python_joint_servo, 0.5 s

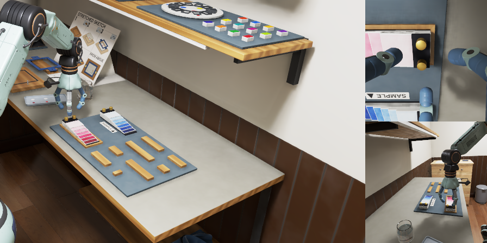R joints -44 31 86 -7 57 -20, 392 380 84, 0 0 -100, 39 92 0, 60, tips 0 -39 147, 32 18 147, -32 19 147. Torso joints 274. Base. Camera -144 -1111 833, 53 72 -44, 83 -54 10
arm.servo_j([-0.764, 0.548, 1.508, -0.116, 0.991, -0.352])
arm.gripper.move(0.060)
arm.move_thumb(0.000, -0.039, 0.147)
arm.move_index(0.032, 0.018, 0.147)
arm.move_middle(-0.032, 0.019, 0.147)
torso.move(0.274)
base.move(0.000, 0.000, 0.000)

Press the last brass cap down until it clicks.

arm.servo_j([-0.890, 0.442, 1.562, -0.124, 1.058, -0.228])
arm.gripper.move(0.074)
arm.move_thumb(0.000, -0.045, 0.147)
arm.move_index(0.039, 0.023, 0.146)
arm.move_middle(-0.039, 0.023, 0.146)
